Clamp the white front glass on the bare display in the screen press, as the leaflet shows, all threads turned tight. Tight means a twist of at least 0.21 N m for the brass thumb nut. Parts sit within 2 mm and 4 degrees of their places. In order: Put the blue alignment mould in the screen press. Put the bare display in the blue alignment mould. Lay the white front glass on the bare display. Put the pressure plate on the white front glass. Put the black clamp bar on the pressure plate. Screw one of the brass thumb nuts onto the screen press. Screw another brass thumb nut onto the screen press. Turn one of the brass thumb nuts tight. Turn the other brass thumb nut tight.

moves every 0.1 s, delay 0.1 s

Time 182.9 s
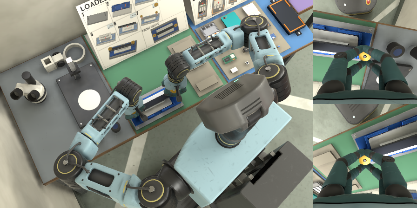C570 R518821383500600500400500493000t519494631i519505631m481508631r481497630e586768417 L478821360500600500416500446000t519501629i519493631m481499629r481507631e441761293

R501499499499580500500 L501499498499580500500t499496498i500514493m500507496r500486494
R501499498500580500500t499509496i500489494m500486494r500510495 L501499498499580500500t499495498i500517492m500508496r500484493
R501499497500580500500t500510495i500486493m500484493r500512494 L501499498500580500500t499495497i500518491m500508495r500483491e498487504
R501499498501580500500t499508496i500491495m500485493r500510494 L501499498500581500500i500520491m500508496r500481491
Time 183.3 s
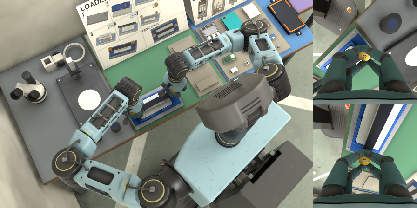C570 R518822383500600500438500578000t519494631i519502629m481507631r481500629e587774415 L478821360499600499408500538000t520499628i519489632m481503626r481511633e440757295

R500499498500580500500t499510495i500489495m500485493r500509495 L500499498500581500500
R500499499500581500500t499512494i500488494m500483491r500510494e502515490 L501499497500581499500m500504498r500478489
R500499499500581500500 L500499497500581500500
R500499500500581500500r500506497 L500500499500580500500t499498500i500516492m500502500r500480491
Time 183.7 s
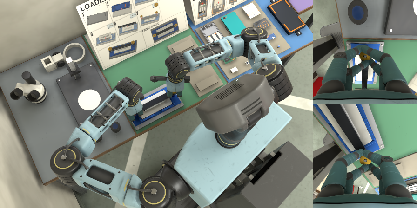C570 R518821382500600499518501598000t519490632i519499629m481513633r481506626e588779411 L478821360500600500469500595000t520497626i519490632m481506625r481513633e439753295

R501500499500568500500i500491494 L500501499500568500500t498498500i500519491m500502500r500478490
R501499499501545500500i500492495m500477489 L500502498499545500500i500520490m500502499r500477489
R501499498501523500500
hold
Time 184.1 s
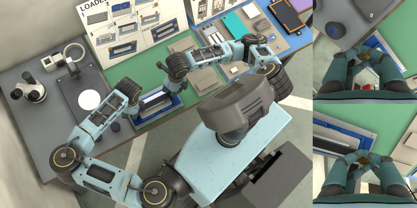C570 R518821383500600500570500572000t518492632i519499628m481515633r481508625e588783408 L478821360500600500527500596000t519497627i519490632m481505625r481513633e439751296

Lt499497499
hold
R500500499 L500500499
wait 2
L500500499
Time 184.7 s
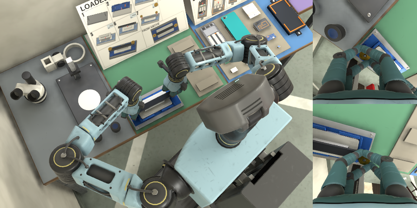C570 R518821383500600500571500570000t519492632i519500628m481515633r481507625e588783408 L478821360500600499529501596000t520497627i519488633m481504625r481512633e439751296

R500500499
Lm500504499
Rt500513494i500491495r500502498
Rt500513494i500492495 L500500499t499498498m500503498
Rt500512494i500493495m500477490 Lt499499498i500520490r500479490
R499500498500496500500t500509495i500497496m500482492r500498500 L500501499500496500500t499502500i500516492m500499500r500483492
R499500497500489500500t500498498i500509500m500495496r500485504 L500501499500489500500t499514502i500503496m500487503r500497496
R499500497500483500500t500486500i500522503m500508499r500472506 L500502499500482500500t499525504i500489499m500475505r500510499
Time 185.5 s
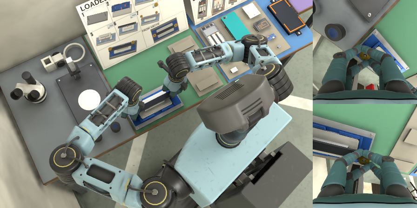C570 R518821383500600500569500573000t519490631i519502627m481514633r481506624e588782408 L478821360500600499526501597000t519499626i519489632m481503624r481511632e439751296

R499500497500479500500t500483500i500525503m500512499r500468506 L500502499501478500500t499527504i500484500m500471506r500515500
R499501497500477500500i500524503r500466507 L500502499501477500500t499527505i500486501m500469507
R499501498500477500500t500494500i500512501m500507500 L499501499501477500500t500511501i500492500m500481503r500508500
R500499499500477500500t500499500i500503501m500502500r500493501 L501500499500477500500t500502501i500498500m500495501r500502500
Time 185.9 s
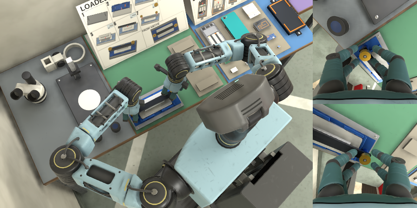C570 R518821383500600500550500587036t519474631i519526630m481525632r481474630e588781409 L478821360500600500502500600036t519528631i519475632m481473631r481525632e439753295

R501499499500477501500t500501500r500501501 L502499499500476500500t500497500m500502500
R501497499500476500500i500498501m500499500r500504501 L501497499500476500500
R501495499500476500500t500501500i500498500 L500493499500475501500t500498500i500501500m500503500
R500491500500475500500t500501500i500498500 L500490499500475501500t500498500r500499499
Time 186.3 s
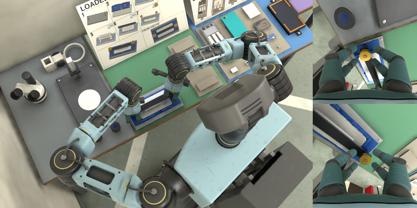C570 R518821382500600500526500597034t519475631i519525631m481524632r481475631e588780411 L478821360500600500476500597034t519525631i519475632m481475631r481525632e439754295

R500489500500475500500t500499500i500501500m500502500r500499500 L500488499500474500500t500501500i500498499m500499500r500502499
R501486501500475501500t500489500i500511500m500512500r500489500 L499485500500473497500t500511500i500489499m500489500r500511499
R501484503501475501500i500511500m500511499 L496482500501471493500
R503481512502469504500 L490480500504467484500e491498472
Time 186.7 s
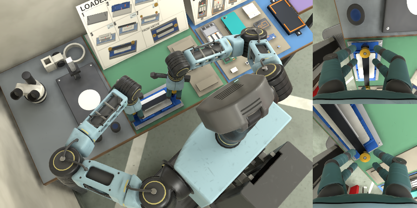C570 R518817383499600500499500600048t519468632i519531631m481532632r481469631e587777413 L478816360502600500449501586047t519532631i519469631m481469631r481531631e439753294

R506478526504460508500 L483479500509461475500i500496500e488501452
R509476538504451513500 L478480499514457468500e489504436
R510476546504445516500m500501500 L475480499519454466500
R510478546502447516500 L475482499523454467500
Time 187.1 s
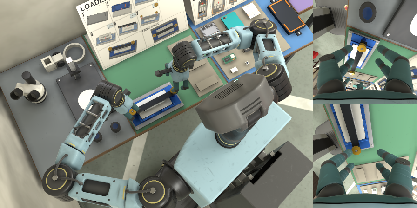C570 R519810393488599500454494589054t519464631i519535631m481535631r481465631e598768417 L473810361527594519419512557054t519535631i519465631m481465631r481535631e436754277

R509481542501452515500 L476483499526454471500
R507487531500465511500 L480487499523463478500
R504492518500479507500 L487492498515477487500
L494496499
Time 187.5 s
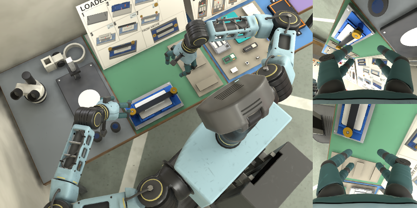C570 R521806403476597493423486563055t519464631i519535631m481535631r481465631e609760417 L467806361535578552406525525054t519535631i519465631m481465631r481535631e437755259

hold
R500500501 L500499500501499499500
hold
hold
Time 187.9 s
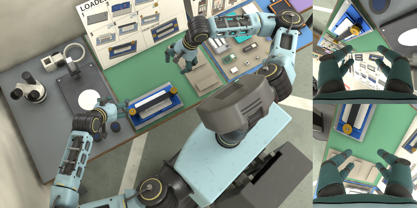C570 R521805405475596491421485559055t519464631i519535631m481535631r481465631e611759416 L465805361534575557406527521054t519535631i519465631m481465631r481535631e438755254

hold
L501500499
hold
hold
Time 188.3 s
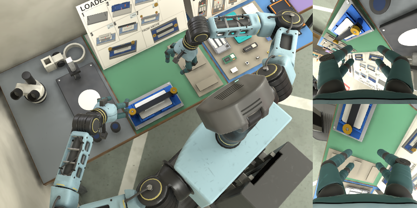C570 R521805405475596491421485559055t519464631i519535631m481535631r481465631e611759416 L465805361534575557406527521054t519535631i519465631m481465631r481535631e438755254

hold
R501499499
hold
hold
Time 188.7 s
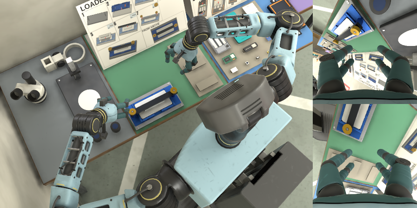C570 R521805405475596491421485559055t519464631i519535631m481535631r481465631e611759417 L465805361534575557406527521054t519535631i519465631m481465631r481535631e438755254

done
